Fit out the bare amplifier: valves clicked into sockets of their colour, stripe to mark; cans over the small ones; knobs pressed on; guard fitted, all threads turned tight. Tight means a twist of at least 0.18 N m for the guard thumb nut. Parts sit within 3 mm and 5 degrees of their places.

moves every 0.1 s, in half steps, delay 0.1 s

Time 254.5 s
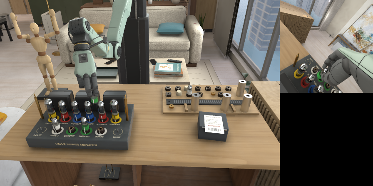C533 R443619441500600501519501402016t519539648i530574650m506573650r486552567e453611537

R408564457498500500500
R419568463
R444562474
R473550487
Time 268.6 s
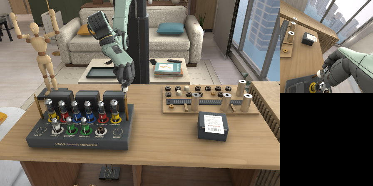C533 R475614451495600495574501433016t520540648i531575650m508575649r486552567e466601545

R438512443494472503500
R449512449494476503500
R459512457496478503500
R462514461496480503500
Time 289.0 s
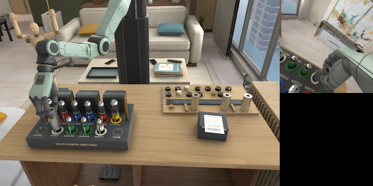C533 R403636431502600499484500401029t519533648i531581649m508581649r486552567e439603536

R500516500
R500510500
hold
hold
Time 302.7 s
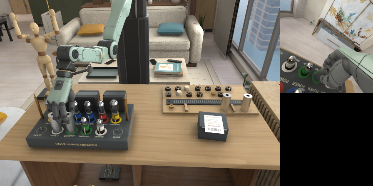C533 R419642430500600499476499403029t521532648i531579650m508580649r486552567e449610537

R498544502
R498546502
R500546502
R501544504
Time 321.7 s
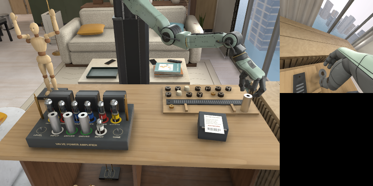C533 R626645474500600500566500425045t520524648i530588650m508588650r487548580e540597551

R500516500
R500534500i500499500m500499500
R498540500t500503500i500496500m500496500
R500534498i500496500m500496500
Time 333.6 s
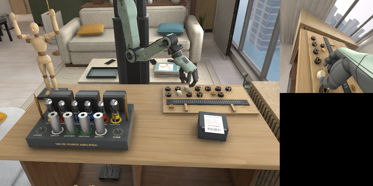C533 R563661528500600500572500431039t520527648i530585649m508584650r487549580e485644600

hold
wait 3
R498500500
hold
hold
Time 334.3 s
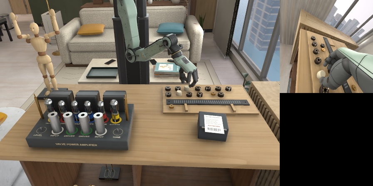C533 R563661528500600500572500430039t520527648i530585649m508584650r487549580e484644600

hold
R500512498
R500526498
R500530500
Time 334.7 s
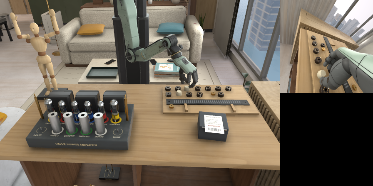C533 R562663528500600500572500430039t520527648i530585649m508584650r487549580e484644601

R500528500m500499500
R500520500t500504500i500497500m500496500
R500512500m500496500
Rm500495500
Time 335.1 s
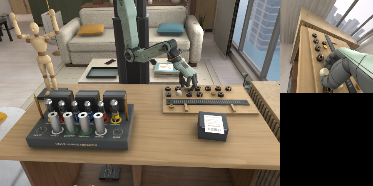C533 R562668528500600500572500430034t520529648i530584649m508582650r487549580e482644602

R500502500t500503500i500497500m500495500
Rm500495500
Rt500503500i500497500m500495500
Rt500498500i500497500m500501500
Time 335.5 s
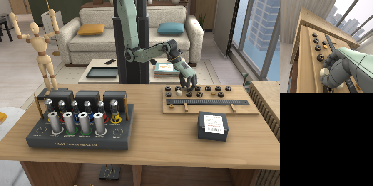C533 R562669528500600500572500430028t520532648i530580649m508577650r487549580e482644603

Ri500497501
Ri500497501
Ri500496500
Ri500494500
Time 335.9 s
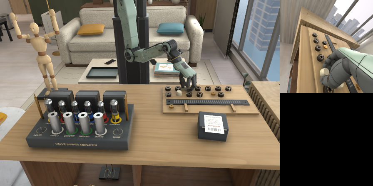C533 R562669528500600500572500430028t520530648i530577650m508578650r487549580e482644603

Ri500494500
Rt501512498i499495498m500495498r500500499
Rt502521495i499493497m500491497r500500496
hold
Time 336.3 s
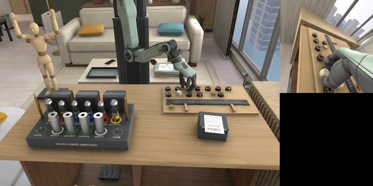C533 R562669528500600500572500430024t519532648i531574650m508576649r487549579e482644603

R500496500t502521494i498489496m499492497r500500496
R498480500t503524493i498487495m499490496r500500497
R497460496t503525492i498486495m499489495r500500497
R489432486502500502500t503527492i498485495m500487495r500501497
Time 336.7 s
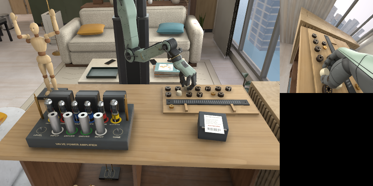C533 R562666528500600500572500430022t519534648i531574650m508575649r487549574e483644602

R477406474503500504500r500501497
R466394462503502506500t504530490i497483494m500485494r500501497
R456394450503502506500t505534487i496481493m499483492r500501497
R445404437t505537485i496480492m499481491
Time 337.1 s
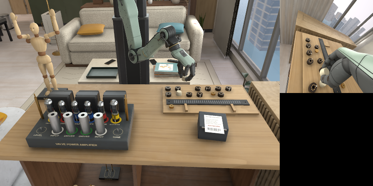C533 R556646521498600501571502430021t519534648i532574650m508575649r486550570e490642593

R436418425500502500500r500501498
R428434414498502498500r500501499
R421450409498502498500
R419464406498502498500
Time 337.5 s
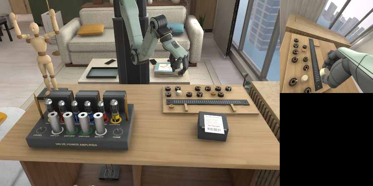C533 R542629505499600501571501429021t519535648i532574650m509576650r486551568e494637575

R418472404498502498500
R418476404
R418478404498502500500
R416480402500502502500
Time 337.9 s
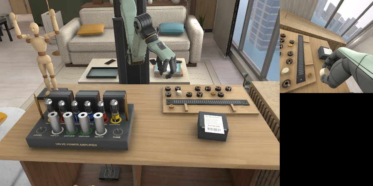C533 R524623484500600500570500428021t519535648i532574650m509576650r486551568e488631559

R416482402500502502500
R418486402500502502500t507536485i496479492
R420490401
R423494399498504502500
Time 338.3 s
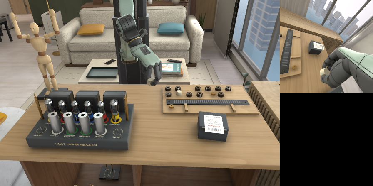C533 R505620462500600502569502428021t520535648i532574650m509576650r486551568e479621544

R425500398
R426514402
R425530409496502501500
R426556425496504501500
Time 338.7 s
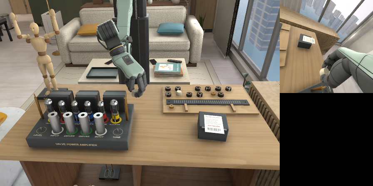C533 R488621440499600503568503427021t520535648i532574650m509576650r486551568e471609532

R429580440496504499500
R438598455496504499500
R450604465496504501500
R470590479
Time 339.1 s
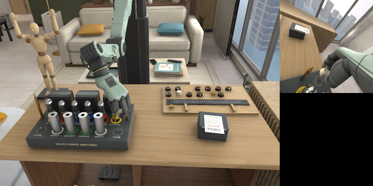C533 R473639428500600502566501425021t520535648i532574650m509576650r486551568e463603528

R488568490496502501500
R498538498
hold
R502500500t506533488i495480493
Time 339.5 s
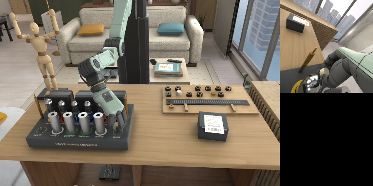C533 R469651426500600501565500424021t520535648i532574650m509576650r486551568e461604529

Rt505526491i496484494m498484492r500501499
Rt505525492m498485493
R502502498t504525492
R502506498t503526492m499487494
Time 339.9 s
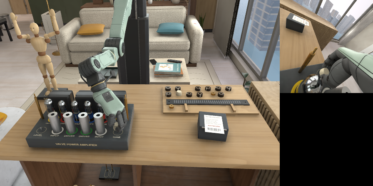C533 R470651426500600500565500424021t522534648i532574650m508574649r486552567e461604529

R500510498
R500512500
R500508500
hold
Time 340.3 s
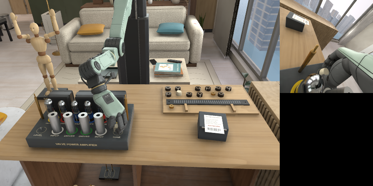C533 R470653425500600500565500424021t522533649i532574650m507573649r486552567e461604529

Rt501527491i497485495
hold
R500502502
R500510502
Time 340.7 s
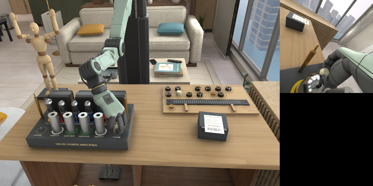C533 R470654425500600500565500424021t521533648i532574650m507574649r486552567e461604529

R500520500
R500524500
R500522500
R500528502t502531489i496483493m501487494r500499501
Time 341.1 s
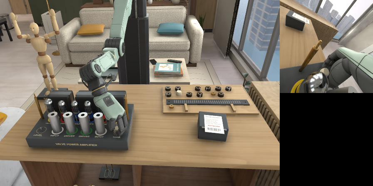C533 R470656425500600500565500424021t521533648i532574650m507574648r486552567e461604529

R500532502t502535487i496481493m500485494
R498536502t503539484i496480492m500484493
R498542502
R498544500
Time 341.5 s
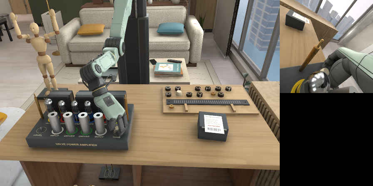C533 R470657425500600498565499424021t522533648i531573650m507573648r486551568e461604529

R498546500
R498548502
R498546502
R498534502
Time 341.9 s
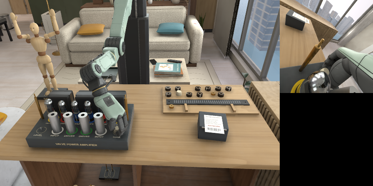C533 R470657425500600498565498424021t522533648i531573650m507573648r486551568e461604529

R498518502
R498504500
R500494502
R500492502
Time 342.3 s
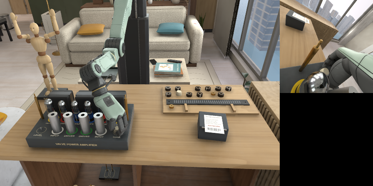C533 R470656425500600500565500424021t522533648i531574650m507574648r486551568e461605530

hold
hold
R500496500t501520495i498490497m500491497
R500500500t500499500i500499500m500499500
Ri500501500m500501500
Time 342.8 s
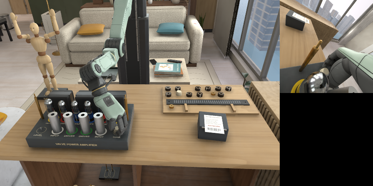C533 R470656425500600500565500424022t522533649i531574650m507574649r486551568e461605530

hold
Rt500500499i500501500m500502500
hold
R500496502t500498500i500502500m500503500
R500474502t499495500i499509499m500507500r500499503
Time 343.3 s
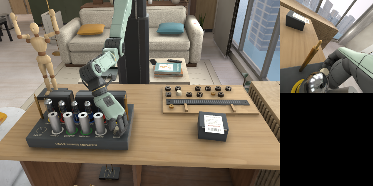C533 R470656425500600500565500424026t522531648i531576650m507576649r486551568e461604529

R503444506i499509499m501507500r500498507
R512410518500498502500t499498501i500506500m501505501r500497508
R523390532502498502500t499500501r500499507
R531386545505498503500r500499505
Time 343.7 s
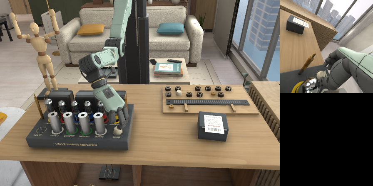C533 R471644427500600500566500425039t521526648i531585650m508583649r487549574e462605530

R537394556t499501500m500501500r500500503
R547420562
R556450569502502500500r500500501
R573482582502506500500
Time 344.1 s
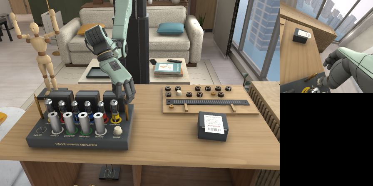C533 R479622439498600501566502425039t520527649i531585650m508585650r487548579e466607531

R587508591502506500500
R592524598502506498500
R590530599502506498500
R588534597502506498500
